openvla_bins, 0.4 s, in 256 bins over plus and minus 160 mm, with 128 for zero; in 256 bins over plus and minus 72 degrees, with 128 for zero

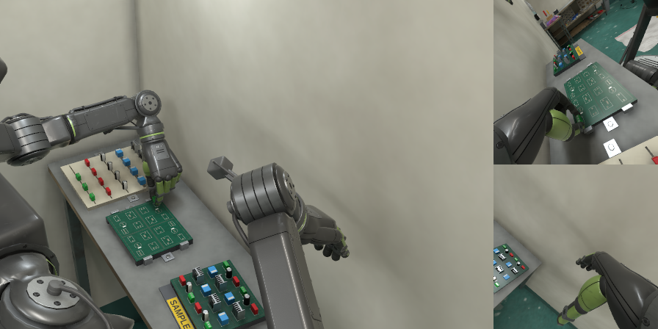R 75 148 873, -6 80 59, 73 -37 57, 96, tips 15 -12 123, 21 106 124, 4 106 125, -13 107 122, -28 104 102. L -218 80 1400, -12 83 55, -56 -51 65, 3, tips 16 -34 125, 17 -59 125, 6 -45 62, -10 -43 56, -22 -42 51. Base. Camera 940, 6 -80 -59

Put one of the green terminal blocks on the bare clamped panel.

128 128 128 128 128 128 255 128 128 128 128 128 128 128 128 128 128 128 128 128 128 128 129 129 130 125 125 132 0 128 128 128 128 128 128 128 128 128 128 128 128 128 128 128 128 128 128
